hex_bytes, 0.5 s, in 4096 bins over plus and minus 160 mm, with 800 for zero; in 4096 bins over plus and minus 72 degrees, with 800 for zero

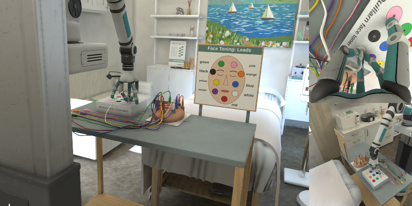R -130 345 1403, 0 100 0, 64 0 77, 11, tips 0 -14 145, 90 -29 145, 8 11 146, -7 10 145, -90 -29 145. Base. Camera 430, 1 25 97, 100 -3 0

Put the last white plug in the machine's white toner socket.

8207EF7BF800800800EE38008008008008008007FE7FC7F8800800800800800800800800800
